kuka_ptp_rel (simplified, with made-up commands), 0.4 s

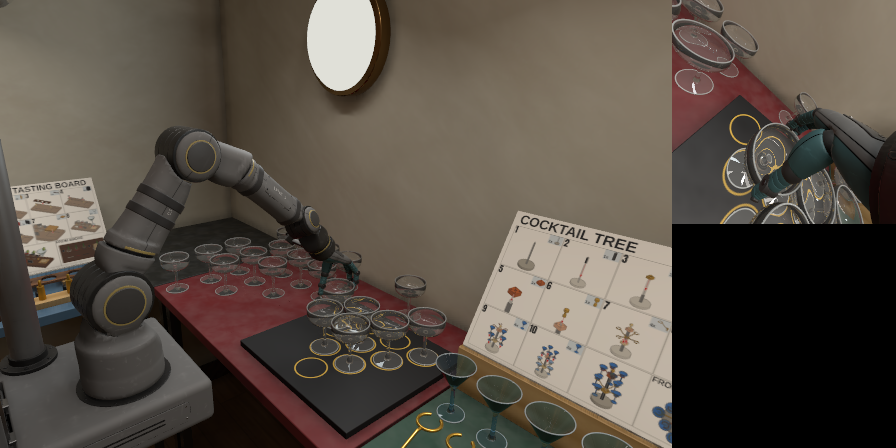R joints -5 28 0 103 -31 15 40, 572 38 949, -1 -1 -100, 99 -12 -1, 77, tips 13 -9 104, 18 80 105, 3 81 105. Torso joints 581. Base. Camera -96 -742 1447, 61 73 -31, 77 -64 2

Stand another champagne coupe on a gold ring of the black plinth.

PTP_REL {A1 -0.95, A2 0.84, A3 -1.38, A4 0.67, A5 -0.58, A6 -1.63, A7 0.94}
GRIP(70.7)
SET_thumb({thumb_x -0.2, thumb_y -38.4, thumb_z -2.1})
SET_index({index_x 1.7, index_y 25.3, index_z 0.1})
SET_middle({middle_x -1.0, middle_y 17.9, middle_z 1.1})
